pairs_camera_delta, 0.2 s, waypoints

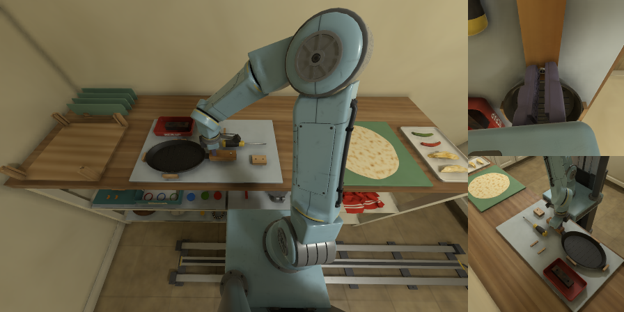R -81 -15 634, -1 55 83, 22 81 -54, 8. Camera 589, 0 -55 -83

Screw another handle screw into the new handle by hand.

position x=-2 y=+0 z=+0 rotation rx=+0.0 ry=+15.2 rz=+22.9 grip=-8
